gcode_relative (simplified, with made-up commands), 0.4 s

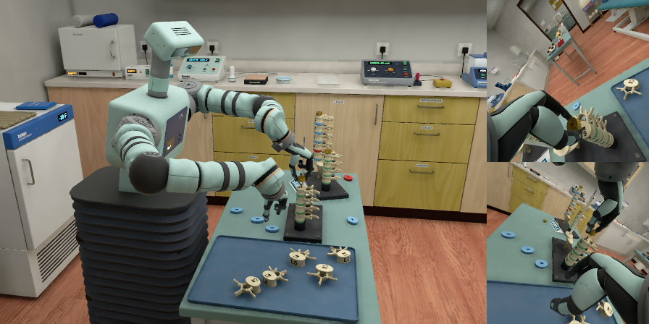R 485 -212 125, -22 13 -97, 50 87 0, 26, tips 12 13 104, 12 65 105, 6 37 62. L 550 -85 192, 0 0 -100, -91 -42 0, 10, tips 13 -23 104, 13 -54 105, 5 -38 52. Base. Camera 665 -1331 724, -21 91 -36, 97 22 -1

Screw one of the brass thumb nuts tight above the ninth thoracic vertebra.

T1 G91 G1 X0.0 Y0.0 Z0.0 A0.0 B0.0 C0.0 S26.0
T2 G91 G1 X0.6 Y2.2 Z-5.5 A0.0 B0.0 C0.0 S0.0
